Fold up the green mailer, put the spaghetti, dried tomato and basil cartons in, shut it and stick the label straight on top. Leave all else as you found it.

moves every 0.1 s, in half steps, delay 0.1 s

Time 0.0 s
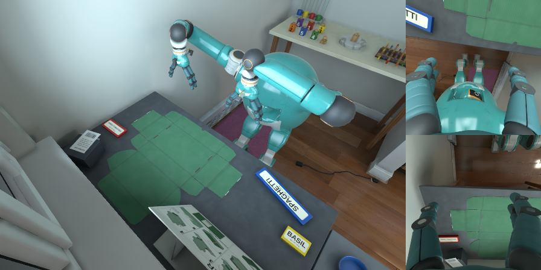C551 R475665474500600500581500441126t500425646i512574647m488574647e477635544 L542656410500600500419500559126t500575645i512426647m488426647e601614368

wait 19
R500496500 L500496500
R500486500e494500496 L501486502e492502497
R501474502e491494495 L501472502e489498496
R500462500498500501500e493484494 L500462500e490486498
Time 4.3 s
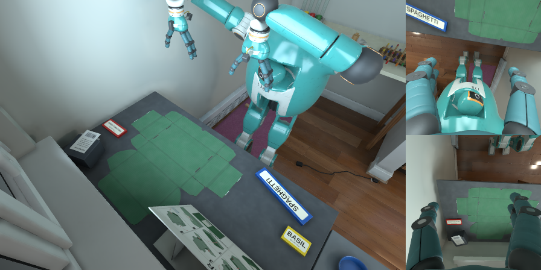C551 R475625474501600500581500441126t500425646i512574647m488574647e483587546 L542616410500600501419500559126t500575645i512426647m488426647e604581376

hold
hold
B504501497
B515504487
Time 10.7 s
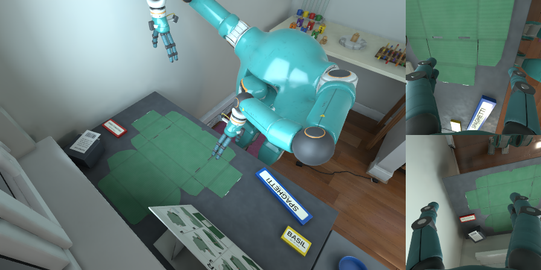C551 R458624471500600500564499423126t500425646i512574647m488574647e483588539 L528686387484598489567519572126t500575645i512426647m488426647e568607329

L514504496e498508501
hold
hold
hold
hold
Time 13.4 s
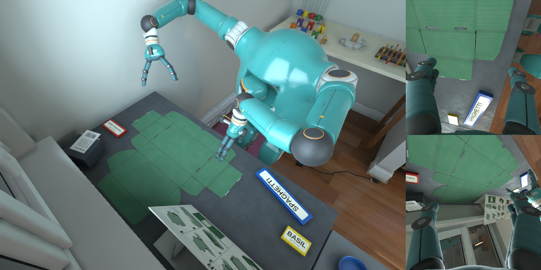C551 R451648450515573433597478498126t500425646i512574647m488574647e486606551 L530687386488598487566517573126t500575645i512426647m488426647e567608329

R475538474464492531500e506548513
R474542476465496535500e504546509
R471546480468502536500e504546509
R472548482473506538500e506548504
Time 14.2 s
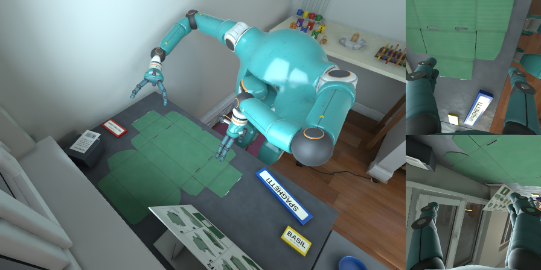C551 R439667440487538408595530499126t500425646i512574647m488574647e488627554 L530687386488598487566518573126t500575645i512426647m488426647e568607329

R484580479497522523500e497562484
R494582468499526503500
R504576450495528478500
R512558433489526455500e471550449
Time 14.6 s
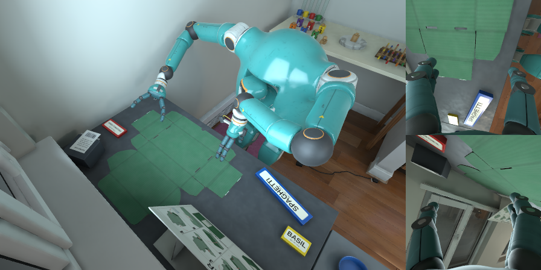C551 R435685436467532411588543482126t500425646i512574647m488574647e487640550 L530687386488598487566517573126t500575645i512426647m488426647e567608329

R517542425483522437500
R523526420482518429500
R525516419483518427500
R526510416486516430500e458512435
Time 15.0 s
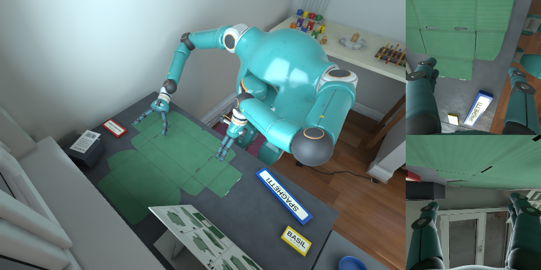C551 R438695420466536413593502464126t500425646i512574647m488574647e480649538 L530687386488598487566517573126t500575645i512426647m488426647e567608329

R528510420493514435500e459508433
R528512426502512445500e460498430
R525512434510510454500e460486430
R523516444519508463500e462480429
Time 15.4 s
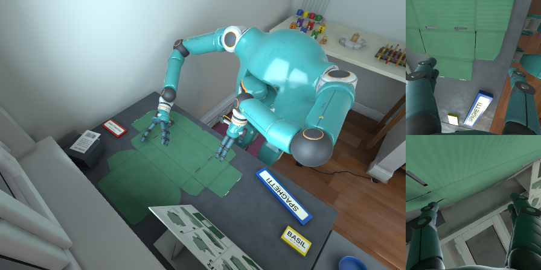C551 R444697403475545414578458455126t500425646i512574647m488574647e471651524 L530687386488598487566517573126t500575645i512426647m488426647e567608329

R526524456526504471500e465478430
R528534465532502475500t500505502
R529538476533500476500t500507503
R531540486534498478500t500507503
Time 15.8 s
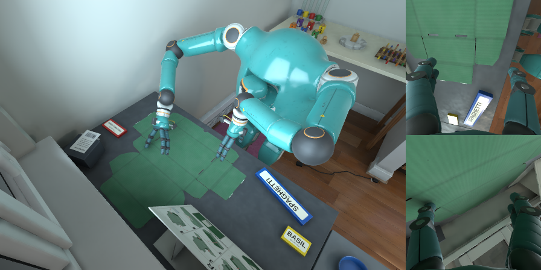C551 R448698393480563425568455443126t500421644i512574647m488574647e463645509 L531687386488598487566517573126t500575645i512426647m488426647e567608330

R532536494532496479500t500508503e480474445
R533530501533494481500t500508504e484468450
R532524508531496482500t500509504e487470456
R528514514529496483500t500509504e492470462
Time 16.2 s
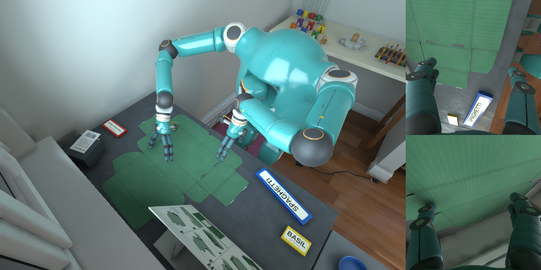C551 R452700391485582445568468434126t500421644i512574647m488574647e458637496 L531688386488599487566517573126t500575645i512426647m488426647e567608329

R525504517528494485500t500509503e494468466
R522494519528494490500e494464468
R516484517525494493500e495464469
R514480518524492496500t500502501e498464470
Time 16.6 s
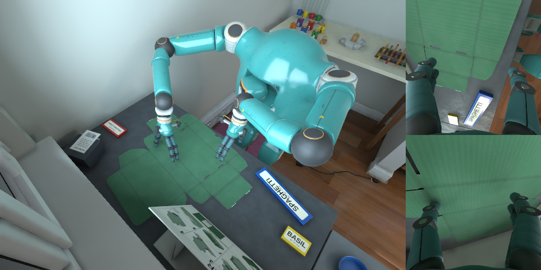C551 R457701395494594465569479430126t500429647i512574647m488574647e457629487 L530687386488598487566517573126t500575645i512426647m488426647e567608329

R512478517525492498500t500501500e499464472
R510480517523492498500t500499500e500466471
R508482518521494497500t500498499e500470476
R507478516519494498500t500496499e500472480
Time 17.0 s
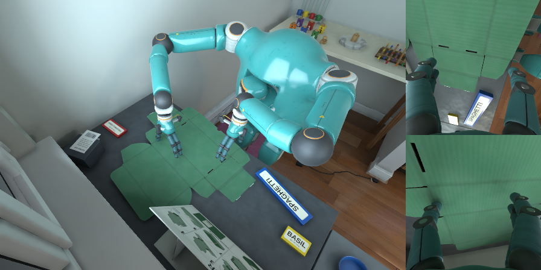C551 R460697399497598482572490431126t500430647i512574647m488574647e456622481 L530687386488598487566517573126t500575645i512426647m488426647e567608329

R506484515517496499500t500496499e501478482
R505486511513496501500t500497499e502480484
R504486509511496500500t500498499e501482488
R504492509508498499500e502488490
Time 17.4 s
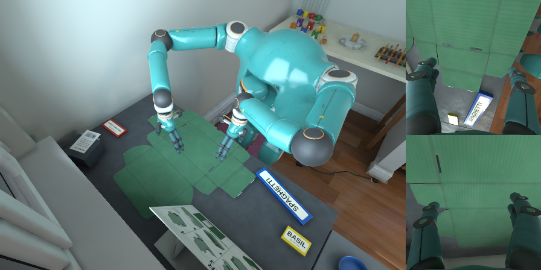C551 R462693402498600494574497433126t500426646i512574647m488574647e456616477 L530687386488598487566518573126t500575645i512426647m488426647e567608329

R501494506506500499500
R499496503
R501502502
hold
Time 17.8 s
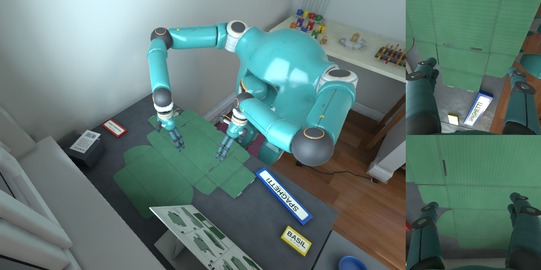C551 R462691403499600498574500433126t500425646i512574647m488574647e457614476 L530687386488598487566517573126t500575645i512426647m488426647e568608329

hold
R511506500t500505500i500495500m500495500 L499506512t500495500i500505500m500505500
R521512502500502500500t500512500i500488500m500488500 L495512524t500488500i500512500m500512500
R525516502t500512500 L496516530t500488500i500512500m500512500
